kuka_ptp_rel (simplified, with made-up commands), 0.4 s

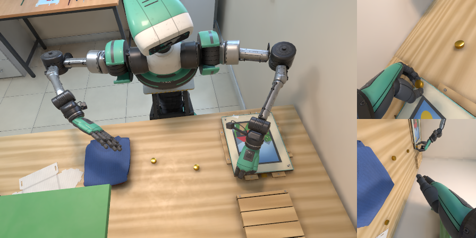R joints 109 103 -80 133 -75 41 110, 498 -292 190, 76 -12 -64, 17 99 1, 30, tips 55 104 74, 27 144 97, 5 153 102, -18 145 97, -40 123 85. L joints 131 72 -123 109 86 -42 11, 567 273 36, 1 2 -100, -88 47 0, 17, tips 17 -31 124, 22 -67 127, 6 -58 124, -10 -40 58, -21 -40 53. Torso joints 137. Base. Camera 892 45 922, -57 -1 -82, 8 99 -6

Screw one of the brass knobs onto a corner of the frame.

R: PTP_REL {A1 0.15, A2 0.54, A3 0.05, A4 0.37, A5 0.32, A6 0.01, A7 -0.25}
R: GRIP(30.0)
L: PTP_REL {A1 -10.62, A2 -5.45, A3 10.86, A4 -16.25, A5 33.16, A6 -13.86, A7 -58.93}
L: GRIP(0.0)
L: SET_thumb({thumb_x 1.3, thumb_y -2.0, thumb_z -1.0})
L: SET_ring({ring_x -0.9, ring_y -0.8, ring_z -0.7})
L: SET_little({little_x -0.4, little_y -0.8, little_z -1.0})
